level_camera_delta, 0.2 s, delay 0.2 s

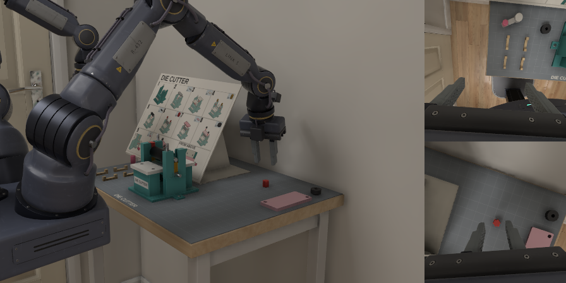R 145 344 1242, 14 96 24, 88 -1 -47, 37. L -352 252 1364, 0 100 -1, 61 -1 -79, 110. Base. Camera 422, 0 23 97, 100 -1 0

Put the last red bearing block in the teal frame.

R502527499471444509501 L500500500 B500500500
